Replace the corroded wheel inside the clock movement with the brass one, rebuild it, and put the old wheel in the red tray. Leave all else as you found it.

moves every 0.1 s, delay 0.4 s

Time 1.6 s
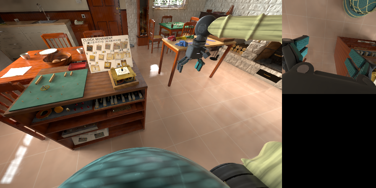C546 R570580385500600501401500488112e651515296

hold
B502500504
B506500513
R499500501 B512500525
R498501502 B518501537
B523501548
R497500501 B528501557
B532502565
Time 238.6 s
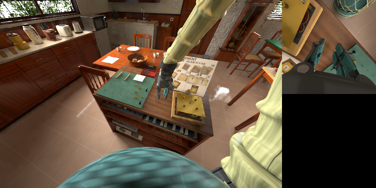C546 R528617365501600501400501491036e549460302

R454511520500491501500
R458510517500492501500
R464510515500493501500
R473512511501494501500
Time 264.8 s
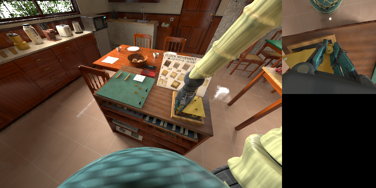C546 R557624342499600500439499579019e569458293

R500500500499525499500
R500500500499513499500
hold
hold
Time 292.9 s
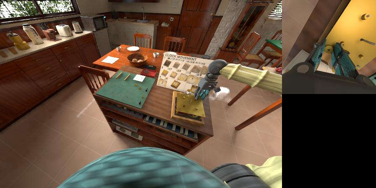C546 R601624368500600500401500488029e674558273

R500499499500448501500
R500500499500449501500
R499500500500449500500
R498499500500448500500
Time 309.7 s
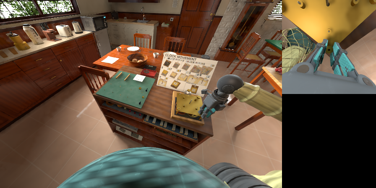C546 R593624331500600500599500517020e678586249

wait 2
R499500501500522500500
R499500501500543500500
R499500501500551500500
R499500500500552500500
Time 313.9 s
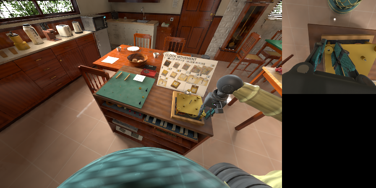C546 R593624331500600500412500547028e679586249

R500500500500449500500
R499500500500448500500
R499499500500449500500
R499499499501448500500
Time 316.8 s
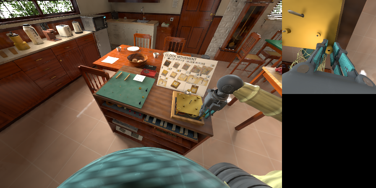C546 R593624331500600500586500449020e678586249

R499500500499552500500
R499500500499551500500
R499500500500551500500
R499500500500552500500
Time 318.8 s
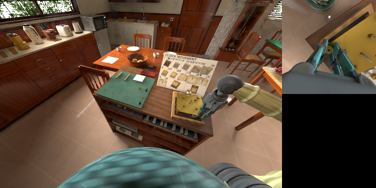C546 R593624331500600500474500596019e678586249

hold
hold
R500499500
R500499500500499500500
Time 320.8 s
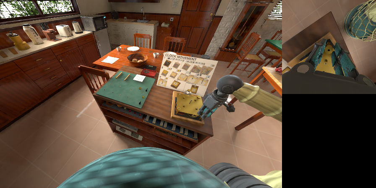C546 R592624331500600500412500453028e678586249

R500500500500448500500
R500499500500449500500
R499499500500448500500
R499500500500448501500
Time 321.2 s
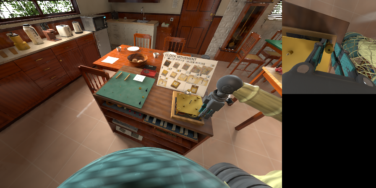C546 R592624331500600500470500405028e679586249

R500500500500448501500
R500499500500449500500
R499499500500449500500
R499500500500449500500
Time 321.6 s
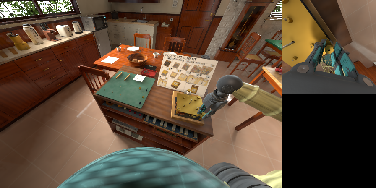C546 R592624331500600500546500411028e679586249

R499500499500448500500
R500500499500458500484
R500500500500478501500
hold
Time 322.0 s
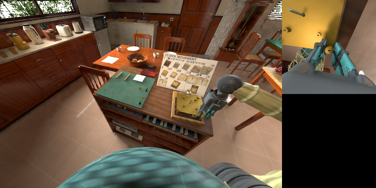C546 R593624331500600500595500469028e679586249

R499499500
hold
hold
R499499500500522500500
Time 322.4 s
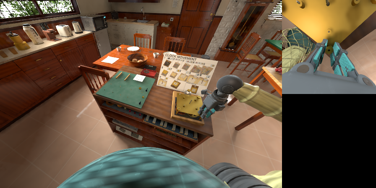C546 R593624331500600500598500518021e679586249

R499499500500544499500
R499499500500551499500
R499499500500551499500
R499499500500552499500
R499499500500551499500
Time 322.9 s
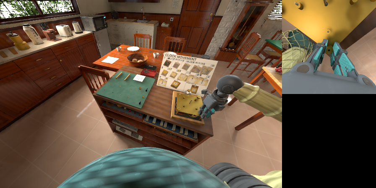C546 R593624331500600500600500505020e678586249

R499499500500551499500
R499499500500551499500
R499500500500552499500
R499500500500552499500
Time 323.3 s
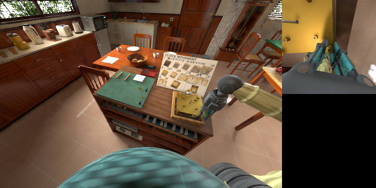C546 R593624331500600500574500433020e678586249

R499500500500551500500
R499500500500551500500
R499500500500552500500
R499500500500552500500
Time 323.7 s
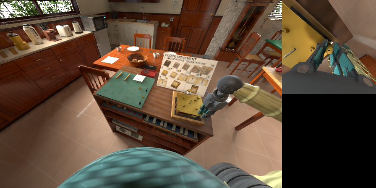C546 R593624331500600500506500400020e678586249

R499500500500551500500
R499500500499551500500
R499500500499552500500
R499500500500552500500
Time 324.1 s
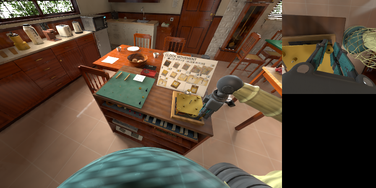C546 R593624331500600500434500425020e678586249

R499500500500552500500
R499500500500551500500
R499500500500551500500
R499500500500552499500
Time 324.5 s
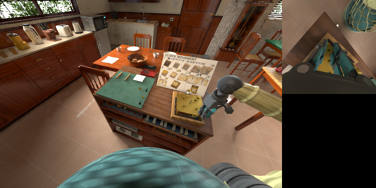C546 R593624331500600500400500493020e678586249

R499500500499552499500
R499500500499552500500
R499500500500551500510
R499500500500536499508
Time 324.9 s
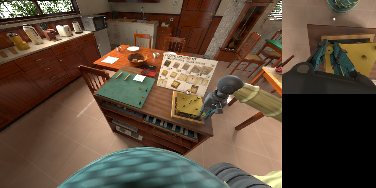C546 R593624331500600500424499565020e678586249

R499500500500515500500
R500500500500503500500
R500499500500499500500
R500499500500484500500
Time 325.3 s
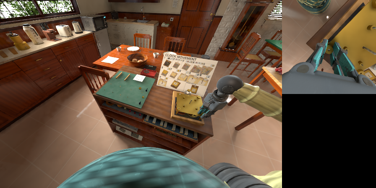C546 R593625331500600500492500600025e678586249

R499500500500464500500
R499500500500452500500
R499500500500448500500
R499500500500448500500
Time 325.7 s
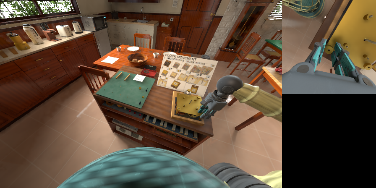C546 R593625331500600500505500600028e678586249

R499499499500449500500
R500499499500449500500
R500500500500448500500
R499500500500448500500
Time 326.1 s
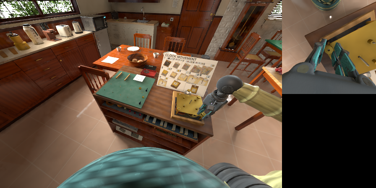C546 R593625331500600500444500583028e679586249

R499500500500449500500
R500499500500449500500
R500499500500448500500
R499500500500448500500
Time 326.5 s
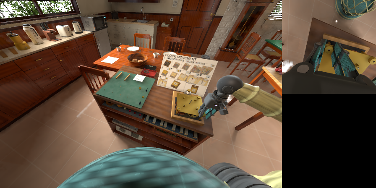C546 R593625331500600500402500519028e679586249

R499500500500449500500
R499500500500449501500
R499500500500449501500
R500499500500448500500
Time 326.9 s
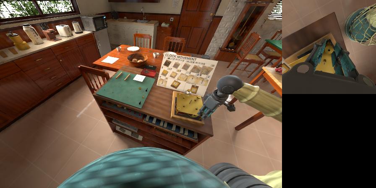C546 R593624331500600500417500444028e679586249

R500500500500448500500
R499500500500449500500
R499500500500448500500
R499500500500448500500
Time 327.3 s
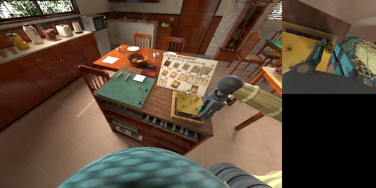C546 R593625331500600500479500402028e678586249

R499500500500449501500
R499500500500449501500
R500500499500448500500
R500500499500448500500
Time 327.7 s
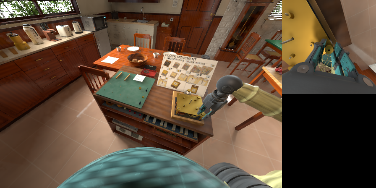C546 R593625331500600500555500416028e678586249

R499500500500458500484
R499500500500479500500
hold
hold
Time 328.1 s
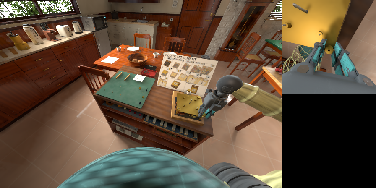C546 R593625331500600500598500479028e678586249

hold
hold
R499499500500521500500
R499499500500542500500
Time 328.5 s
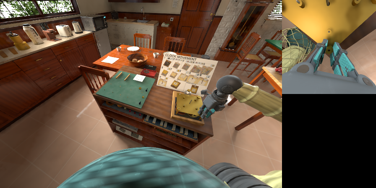C546 R593625331500600500598500517020e678586249

R499499500500549500500
R499499500500550500500
R499499500500550500500
R499499500500550500500
R499499500500550500500
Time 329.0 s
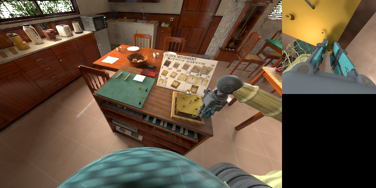C546 R593625331500600500597500477020e678586249

R499499500499550499500
R499499500499550500500
R499499500500550500500
R499499500500551500500
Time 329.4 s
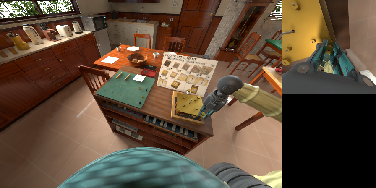C546 R593625331500600500555501417020e678587249

R499499500499550500500
R499499500499550500500
R499499500499550500500
R499499500499550500500
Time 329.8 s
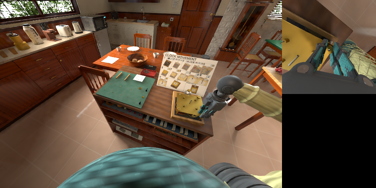C546 R593625331500600501483500401020e678586249

R499499500499550500500
R499499500499550500500
R499499500499550500500
R499499500499550500500
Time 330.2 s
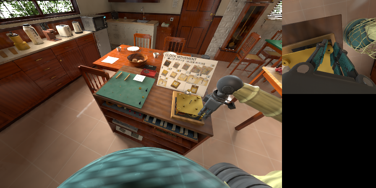C546 R593625331500600500420500440019e678586249

R499499500499550500500
R499499500499550500500
R499499500499550500500
R499499500499550499500
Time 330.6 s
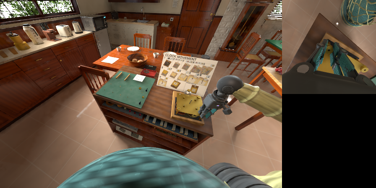C546 R593625331500600500401500511019e678586249

R499499500499550499500
R499499500500549500500
R499499500500540500500
R499499500500528500500
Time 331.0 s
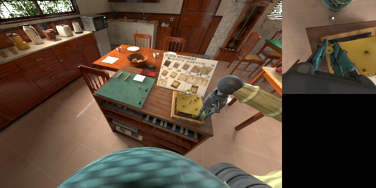C546 R593625331500600501435499576020e678586249

R499499500500515500500
hold
hold
R499499500500501500510
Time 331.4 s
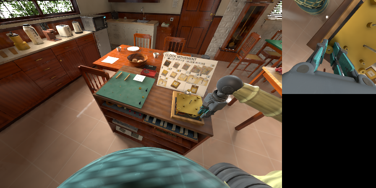C546 R593625331500600500493500600019e678586249

hold
hold
hold
hold
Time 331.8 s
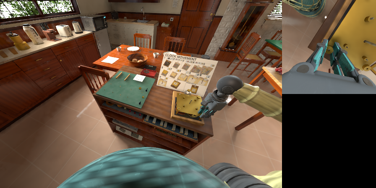C546 R593625331500600500502500600019e678586249

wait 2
R500491500500499500500
R499481500500497500500
R494474504500491500500
R488472510499483500506
R477478519499477500500
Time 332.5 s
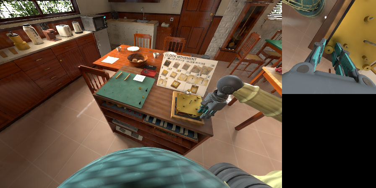C546 R593624331500600500502500600030e679586249

R467487527500474500500
R461493531500472500500
R459497532500471500500
R459500532500470501500
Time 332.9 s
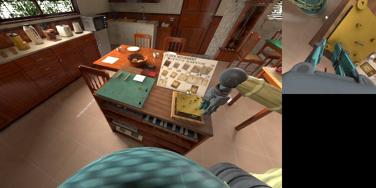C546 R590614333500600500488500599030e678581255

R458503533500470501500
R459506533501471501500
R459508533501470501500e471477550
R459509532501470501500e469483549
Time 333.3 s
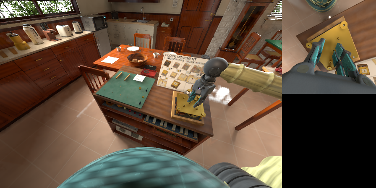C546 R574610346501600500449501586036e673563278

R459509533501470501500e468486547
R459509533501471501500
R459509533501471501500
R460508533501470501500
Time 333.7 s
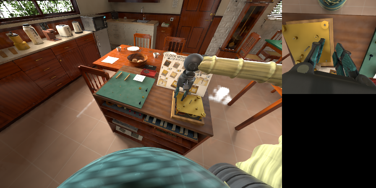C546 R557613360501600499416501555036e661548301

R460509533501470501500e463498539
R460509532501471501500e463502537
R459510533500470501500e461503536
R459509533501470501500e461504533
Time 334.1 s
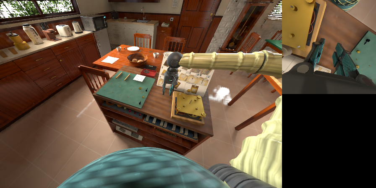C546 R539616374501600499401501513036e645542322

R459509533501470501500e460506531
R460509532501471500500e460507529
R461509532501471500500e460508527
R464509530501474501500e463509523
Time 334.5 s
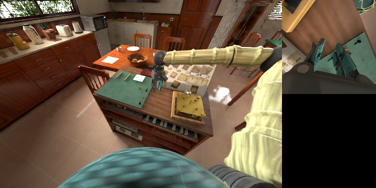C546 R521620388500600499405500469036e628542338

R469508525501477501500e469509518
R477511519501481501500e476510514
R484515515501484500500e481511511
R491520509501488500500e489511507
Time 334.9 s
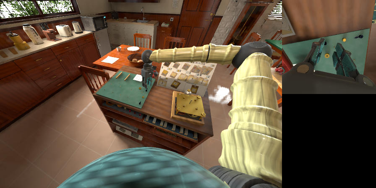C546 R503624402501600499428500430036e610544352

R496522504501491501500e496512504
R499515501501494501500e500509502
hold
hold
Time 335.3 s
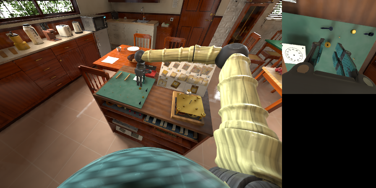C546 R492629411500600499452500412036e598548358

hold
R500511499500500500493
R501521499
R501520499e500511502
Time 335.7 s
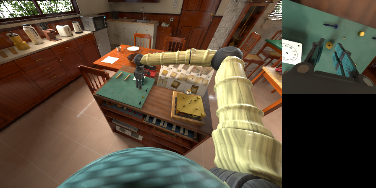C546 R491635412500600500461500408036e596552360

R500512500
hold
hold
R500500500500500500483
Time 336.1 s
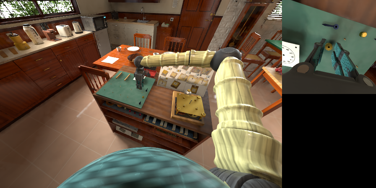C546 R491639412500600500461500408029e596553360

hold
hold
hold
hold
